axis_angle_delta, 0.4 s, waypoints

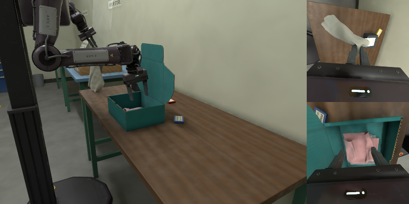R 388 -214 142, 17 0 -99, -99 -1 -17, 70. L 346 425 335, 47 0 -88, 88 1 47, 10. Base. Camera -15 -1102 446, 45 83 -33, 88 -48 0

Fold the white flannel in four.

right position: 0.0 0.0 0.0
left position: 0.0 -2.6 -2.0; rotation: 0.11 0.99 0.06 1.4; gripper: 0.5
base: 0.0 0.0 0.0
